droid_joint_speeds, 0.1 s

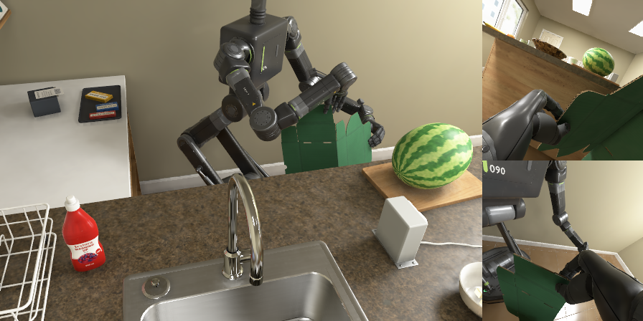R joints 66 32 -46 99 104 -100 -38, 392 -96 988, -15 -4 -99, -27 96 0, 0, tips 15 39 124, 20 51 125, 5 51 125, -12 49 121, -28 49 110. L joints 21 21 -9 59 119 -58 -42, 525 164 754, 1 -95 -32, -94 9 -32, 0, tips 16 -38 123, 21 -50 125, 8 -49 125, -12 -49 122, -28 -49 109. Torso joints 270. Base. Camera 857 -1435 1740, -43 68 -59, 84 54 2

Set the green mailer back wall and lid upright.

[-0.09, 0.05, 0.15, 0.02, 0.09, 0.10, -0.17, 1.00, 0.000, 0.000, 0.000, 0.000, 0.000, 0.000, 0.000, 0.000, 0.000, 0.000, 0.000, 0.000, 0.000, 0.000, 0.000, -0.07, 0.28, -0.06, 0.51, -0.21, 0.25, 0.42, 1.00, 0.000, 0.000, 0.000, 0.000, 0.000, 0.000, 0.000, 0.000, 0.000, 0.000, 0.000, 0.000, 0.000, 0.000, 0.000, 0.001, 0.000, 0.000, 0.00]
